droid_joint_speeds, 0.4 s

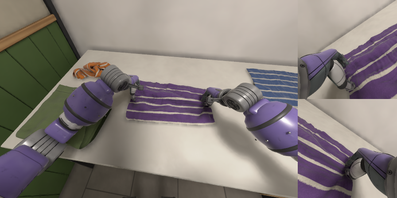R joints 42 52 -25 116 28 -70 48, 499 -275 814, 3 5 -100, 99 -15 2, 0, tips 14 49 120, 22 57 125, 4 58 124, -13 52 122. L joints 62 24 -42 104 20 -79 38, 558 67 835, 3 -6 -100, -99 15 -4, 62, tips 15 -8 124, 21 -85 126, 4 -85 125, -13 -86 122. Torso joints 406. Base. Head 0 52. Camera 170 0 1279, 62 0 -79, 0 -100 0

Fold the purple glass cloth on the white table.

[0.00, 0.00, 0.00, 0.00, 0.00, 0.00, 0.00, 1.00, 0.000, 0.000, 0.000, 0.000, 0.000, 0.000, 0.000, 0.000, 0.000, 0.000, 0.000, 0.000, 0.00, -0.01, 0.00, -0.01, 0.00, 0.00, 0.00, 0.28, 0.000, 0.008, 0.000, 0.000, -0.008, 0.000, 0.000, -0.006, 0.000, 0.000, -0.007, 0.000, 0.000, 0.000, 0.000, 0.000, 0.00, 0.00]
